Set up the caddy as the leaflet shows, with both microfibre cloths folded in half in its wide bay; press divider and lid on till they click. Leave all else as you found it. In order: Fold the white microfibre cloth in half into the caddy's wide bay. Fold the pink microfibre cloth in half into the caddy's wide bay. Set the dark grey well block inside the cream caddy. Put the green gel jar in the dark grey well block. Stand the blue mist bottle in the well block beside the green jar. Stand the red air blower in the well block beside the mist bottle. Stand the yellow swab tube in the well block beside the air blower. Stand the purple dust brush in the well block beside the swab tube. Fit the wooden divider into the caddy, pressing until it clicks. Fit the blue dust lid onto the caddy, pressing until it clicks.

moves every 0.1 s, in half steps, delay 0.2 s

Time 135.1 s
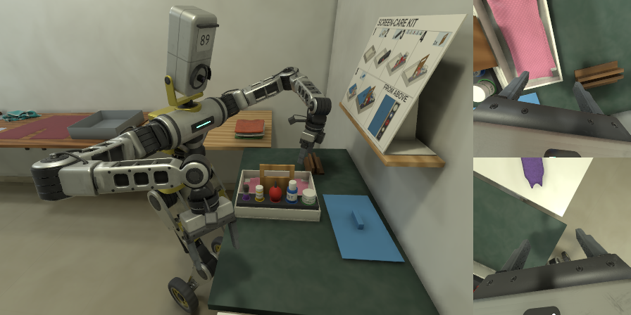C529 R486624345514597478415500447090e406571356 L565627458487599508554500584091e559562523

L542522406487480474500e496496426
L542526409488480472500
L541530411488480472500
L542532414488480472500
L542532414491482472500
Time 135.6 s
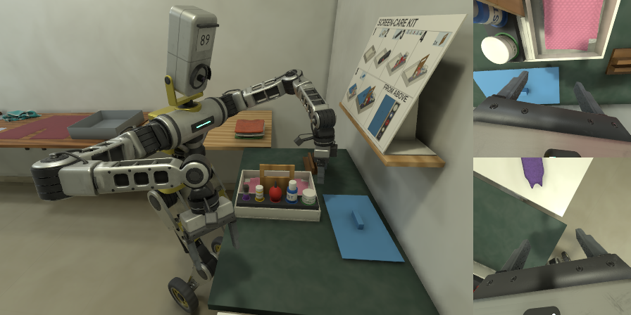C529 R486624345514597478415500447090e406571356 L576633433510599496538499592091e559562504

L540532413492482470500
L539530414493480471500
L538528425494482474500
L534526441495486476500
L525522464496488482500
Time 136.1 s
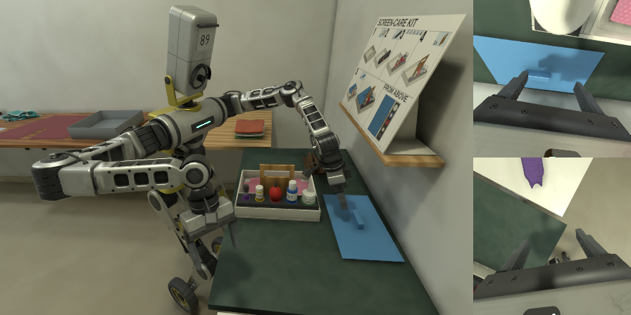C529 R486624345514597478415500447090e406571356 L587642409536593493521499598091e553569481

L518516485498492487500
L510510494498496492500
Le503512502
L502502501
hold
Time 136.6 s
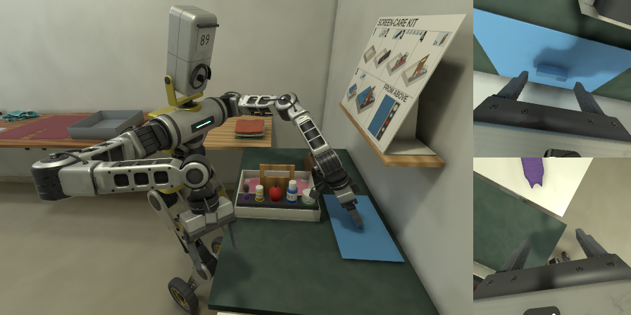C529 R486624345514597478415500447090e406571356 L593647400549587494511500599091e548576469

hold
hold
L504508500
L509516500
L512524500
L514526499
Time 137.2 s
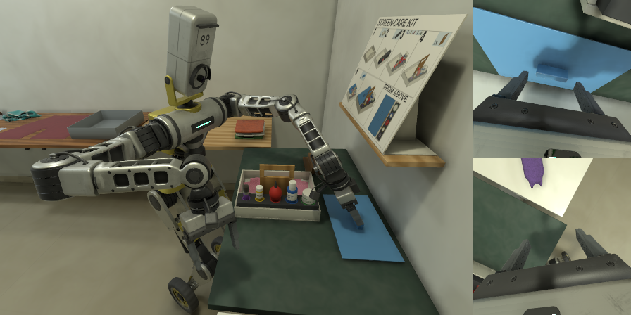C529 R486624345514597478415500447090e406571356 L594648401550587494511500599091e548579470

L514524499
L512520500
L507512499
L503506499
hold
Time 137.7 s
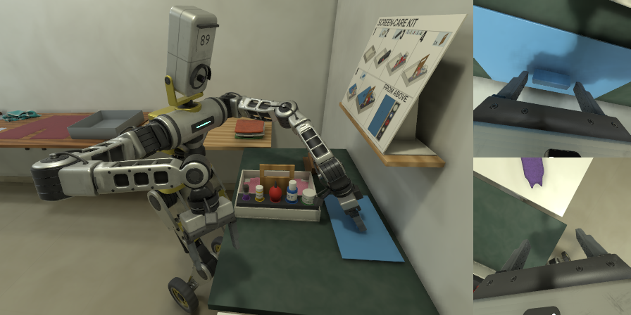C529 R486624345514597478415500447090e406571356 L597654400550587494511500599091e547583468

hold
hold
L500500500500500500460
L500500500500500500460
L500500500500500500460
L500500500502500501490
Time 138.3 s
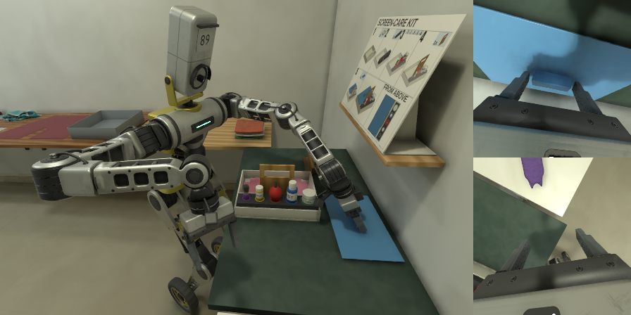C529 R486624345514597478415500447090e406571356 L597655400550587494511500599071e547584468

L500494500502500501490
L499484502500500500490
L502472508500502500500
L505468519500504500500
L510466543500504500500
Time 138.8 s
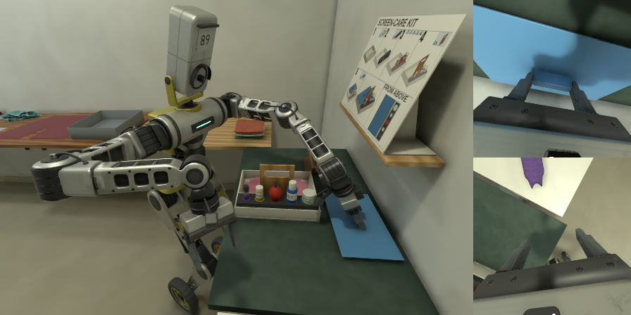C529 R486625345514597478415500447090e406571356 L597652400550587494512500599070e547583468

L515460571
L519456591
L519460600500498500500
L519466605e530470605
L516470606e523478610
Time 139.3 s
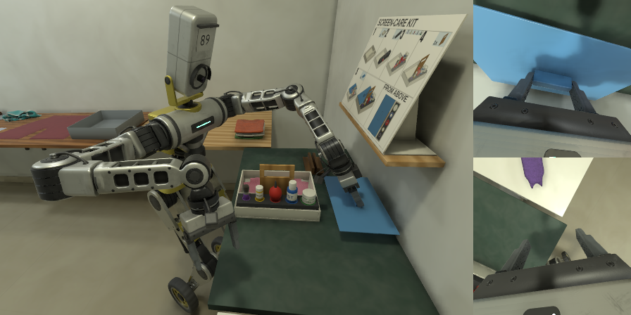C529 R486624345514597478415500447090e406571356 L601642417550587493514500599070e556571484

L509476606502504501500
L497486606502512501500e509498622
L487494596500522500500e502514626
L475498580500528500500
L462498563502534501500
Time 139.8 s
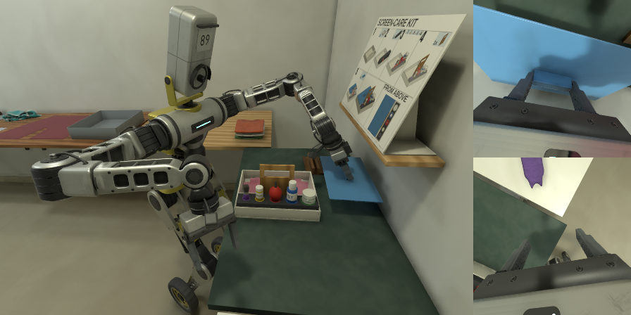C529 R486625345514597478415500447090e406571356 L603636446549587490520500598070e561566515

L453496551502536501500e481522595
L450490543500536500500e477530588
L448486539500538500500
L446484534499538502500
L443482527499538502500
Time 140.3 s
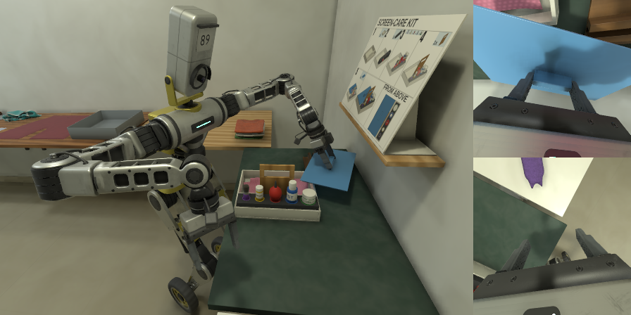C529 R486624345514597478415500447090e406571356 L590634462543586473554499584070e555573547

L442482522502538501500
L439484518502536501500
L439486511500536500500
L435488505500538500500
L430492497500538500500
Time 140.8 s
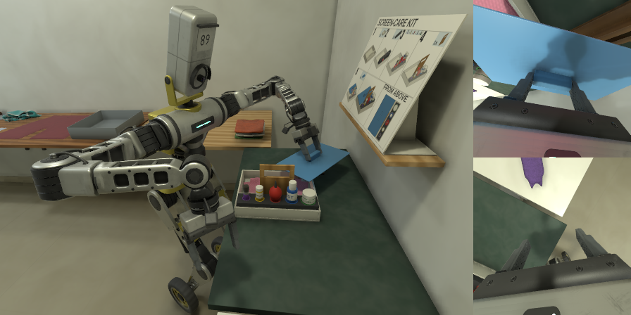C529 R486624345514597478415500447090e406571356 L574630468530587460580500560070e547578561

L428498489500538500500
L425502478499538502500
L424506468501538503500
L423512461502538501500e524474465
L424518455500538500500
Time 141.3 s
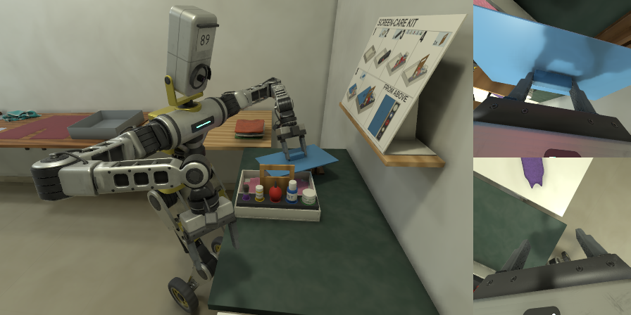C529 R486624345514597478415500447090e406571356 L554629464514587452596500528070e547579562

L432518454498536499500
L440520459499536502500
L456516468499532502500
L475512479500524500500
L489512487500516500500
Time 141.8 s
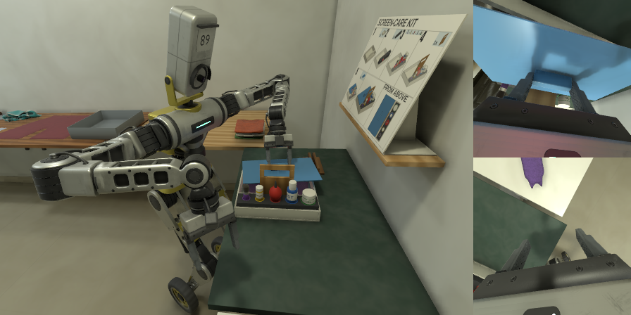C529 R486624345514597478415500447090e406571356 L538634454498587451600500497070e553574551

L495520488
L498520492
L500510496
hold
hold
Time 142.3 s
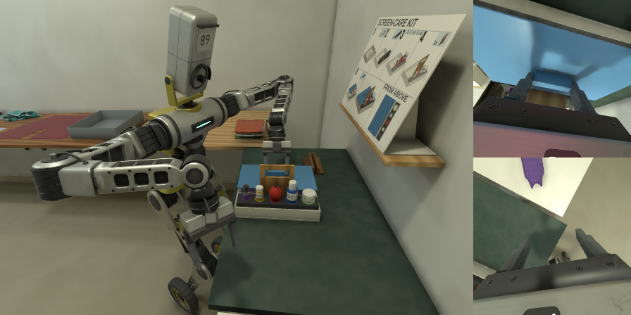C529 R486624345514597478415500447090e406571356 L535639450493587451599500487070e557574545

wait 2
L499504497e501494494
L497510494e505496491
L497514494e506500490
L498518496498500499500e504504493
L498520499
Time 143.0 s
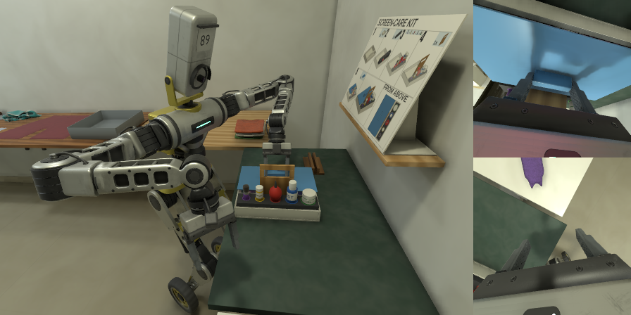C529 R486624345514597478415500447090e406571356 L535640449493587451599500487070e557573544

L500520500
L499518497
L499518497
L499520497
L498518496
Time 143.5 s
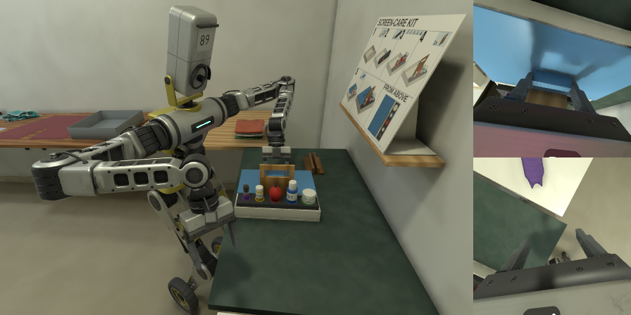C529 R486624345514597478415500447090e406571356 L535644449494586450599500487070e558575542

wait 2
L498512496
L498508499
L498502499
L499498502
L497496501
hold
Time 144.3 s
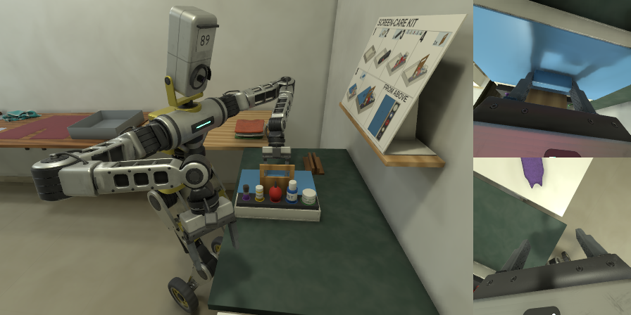C529 R486625345514597478415500447090e406571356 L535644449494586450599500487070e558575543

hold
L498500499
L498502499
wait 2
L498504499502502501519
hold
L500502500
hold
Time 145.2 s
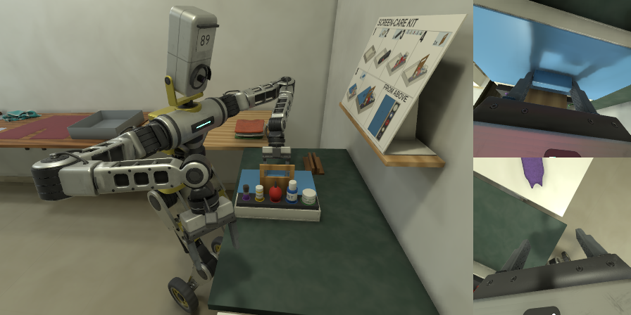C529 R486624345514597478415500447090e406571356 L535644449493586450599500486089e558575542

L502490501
L500476500
L499464502
L499460502501498498500
L503460511507496499500
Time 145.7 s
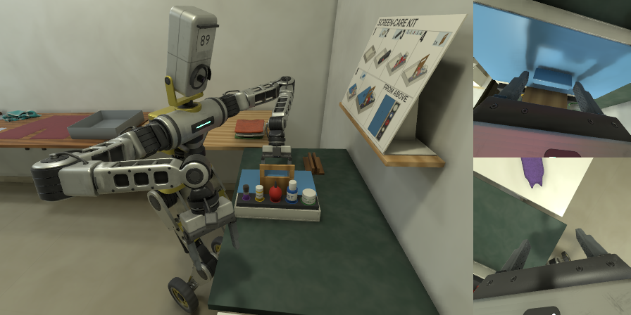C529 R486624345514597478415500447090e406571356 L535642449493587450599500486089e558574543

L508462527517492498500e492470507
L515460547524488498500
L515456566531486499500
L518452577533484498500
L521450581535482499500
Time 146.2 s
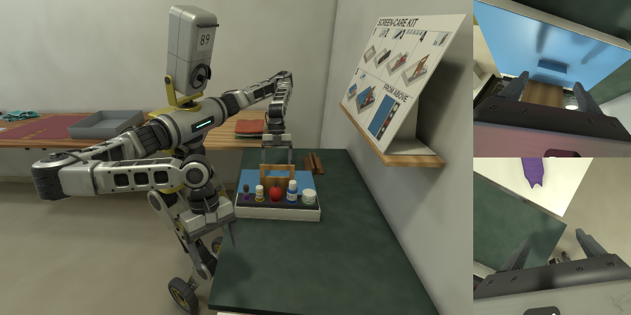C529 R486624345514597478415500447090e406571356 L537630457498593462600500493089e554568548

L521452581534482501500
L517452579533484503500
L515458566530486503500e487484511
L511468545522490501500
L507482525513494501500
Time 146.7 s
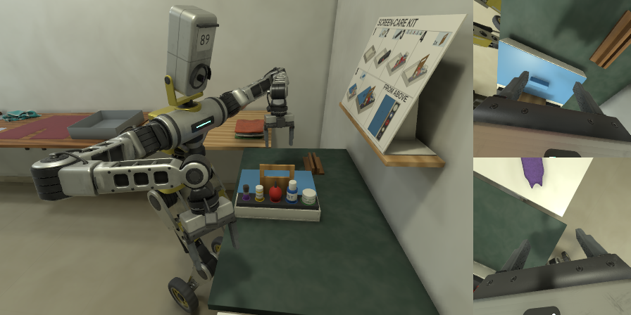C529 R486624345514597478415500447090e406571356 L541617476501599489600500508089e550566554

hold
L502498501
L500500500
hold
hold
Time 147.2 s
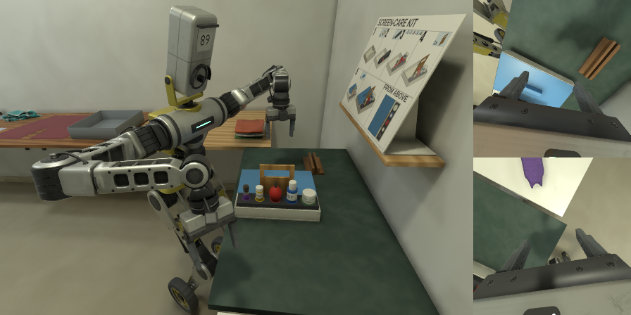C529 R486624345514597478415500447090e406571356 L543613482500600500599500513089e549564554

hold
hold
hold
hold
hold
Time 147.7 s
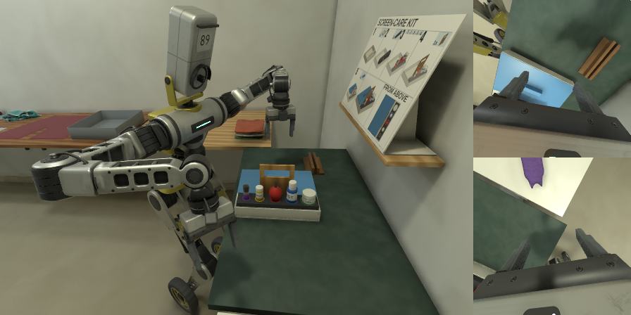C529 R486624345514597478415500447090e406571356 L543613482500600500599500513089e549564554

hold
hold
hold
hold
hold
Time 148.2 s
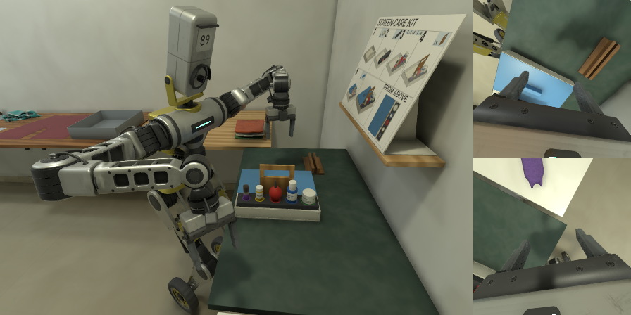C529 R486624345514597478415500447090e406571356 L543613482500600500599500513089e549564554

done
